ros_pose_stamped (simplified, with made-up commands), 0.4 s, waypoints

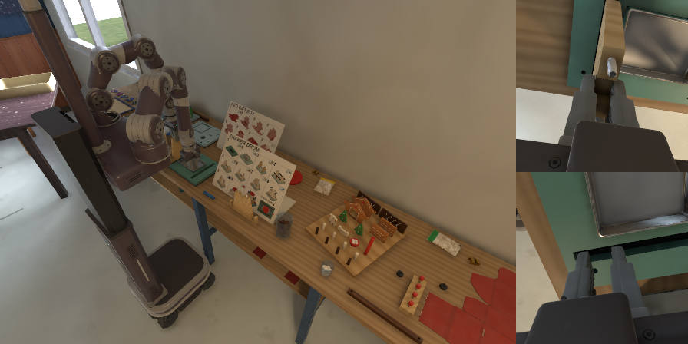R 317 -30 74, 0 0 -100, 100 -1 0, 20. L 353 146 162, -1 0 -100, 0 -100 0, 16. Base. Camera -288 -1015 993, 57 49 -65, 65 -76 0
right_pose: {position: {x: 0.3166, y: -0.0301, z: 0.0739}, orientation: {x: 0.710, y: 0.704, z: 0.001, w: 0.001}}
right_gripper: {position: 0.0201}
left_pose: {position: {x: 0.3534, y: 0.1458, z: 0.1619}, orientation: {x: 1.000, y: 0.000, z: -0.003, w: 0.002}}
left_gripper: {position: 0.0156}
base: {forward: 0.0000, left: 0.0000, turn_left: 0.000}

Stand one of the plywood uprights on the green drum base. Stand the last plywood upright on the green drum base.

right_pose: {position: {x: 0.3171, y: -0.0291, z: 0.0735}, orientation: {x: 0.709, y: 0.705, z: -0.002, w: -0.001}}
left_pose: {position: {x: 0.3538, y: 0.1462, z: 0.1518}, orientation: {x: 1.000, y: 0.000, z: -0.001, w: 0.000}}
left_gripper: {position: 0.0000}
base: {forward: -0.0001, left: 0.0003, turn_left: 0.000}
